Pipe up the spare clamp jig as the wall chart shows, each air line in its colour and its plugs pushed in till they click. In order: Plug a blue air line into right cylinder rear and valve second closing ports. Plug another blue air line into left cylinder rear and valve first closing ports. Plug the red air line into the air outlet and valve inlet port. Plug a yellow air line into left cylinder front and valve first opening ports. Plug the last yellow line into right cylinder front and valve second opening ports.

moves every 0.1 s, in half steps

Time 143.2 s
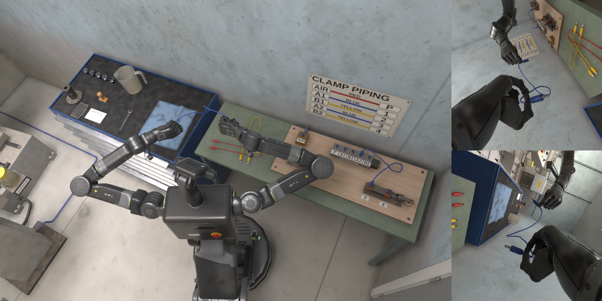C561 R445817461493532594400498494000t518538607i519552609m507544570r490541562l479540556e543820393 L383817462530532590405512528000t519459608i523446609m506454563r490457555l478458551e280814387

Rr500499501 Li498511493 B500500470
B500500459
Lt500487491i499512492 B500500448
Lt501486491 B500500440
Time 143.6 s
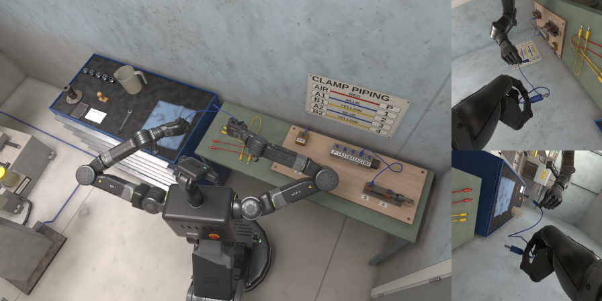C561 R457817456504532595400498505000t518538607i519552609m507544570r490540563l479540556e546820378 L395817465541532585409512539000t518459607i520445609m506454563r490457555l478458551e285814403

Rm499500501 Li501513492 B500500433
B500500429
Lt502488492i502511493 B500500425
B500500424
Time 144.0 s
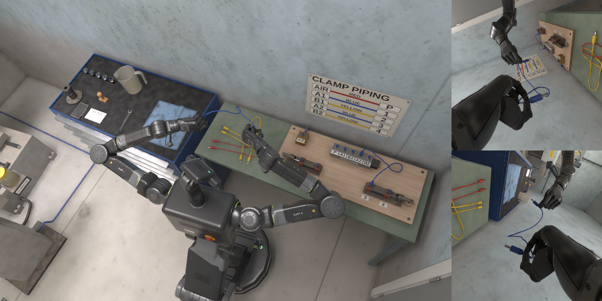C561 R478817444525532591404498527000t518538607i519552609m506544570r490540563l479540556e548820348 L419817466558532575419512558000t518459607i520445609m506454563r490457555l478458551e298814429

B500500424
Li499512493 B500500429
L500498500t500487491i499512492 B500500434
Lt500486491 B501500440
